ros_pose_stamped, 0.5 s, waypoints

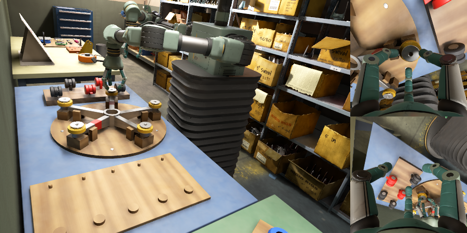R 365 -361 221, 0 0 -100, -17 99 0, 72, tips 0 -48 147, 36 21 146, -36 21 146. L 506 -116 121, 2 -1 -100, 14 -99 1, 51, tips 0 34 147, 29 -17 147, -29 -17 146. Base. Camera 710 1035 523, -40 -81 -42, -91 39 12
right_pose: {position: {x: 0.3646, y: -0.3606, z: 0.2211}, orientation: {x: 0.086, y: -0.996, z: -0.002, w: 0.000}}
right_gripper: {position: 0.0719}
right_thumb: {thumb_x: 0.0000, thumb_y: -0.0482, thumb_z: 0.1467}
right_index: {index_x: 0.0361, index_y: 0.0210, index_z: 0.1464}
right_middle: {middle_x: -0.0361, middle_y: 0.0210, middle_z: 0.1464}
left_pose: {position: {x: 0.5058, y: -0.1158, z: 0.1208}, orientation: {x: 0.997, y: 0.072, z: 0.009, w: 0.005}}
left_gripper: {position: 0.0509}
left_thumb: {thumb_x: 0.0000, thumb_y: 0.0338, thumb_z: 0.1466}
left_index: {index_x: 0.0289, index_y: -0.0167, index_z: 0.1465}
left_middle: {middle_x: -0.0289, middle_y: -0.0166, middle_z: 0.1460}
base: {forward: 0.0000, left: 0.0000, turn_left: 0.000}

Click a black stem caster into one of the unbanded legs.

right_pose: {position: {x: 0.3751, y: -0.3449, z: 0.2143}, orientation: {x: 0.189, y: -0.982, z: -0.002, w: 0.002}}
right_gripper: {position: 0.0711}
right_thumb: {thumb_x: 0.0000, thumb_y: -0.0441, thumb_z: 0.1473}
right_index: {index_x: 0.0380, index_y: 0.0216, index_z: 0.1466}
right_middle: {middle_x: -0.0380, middle_y: 0.0216, middle_z: 0.1466}
left_pose: {position: {x: 0.4717, y: -0.0009, z: 0.1686}, orientation: {x: 0.990, y: 0.140, z: 0.006, w: 0.004}}
left_gripper: {position: 0.0516}
left_thumb: {thumb_x: 0.0000, thumb_y: 0.0335, thumb_z: 0.1466}
left_index: {index_x: 0.0291, index_y: -0.0167, index_z: 0.1465}
left_middle: {middle_x: -0.0299, middle_y: -0.0166, middle_z: 0.1470}
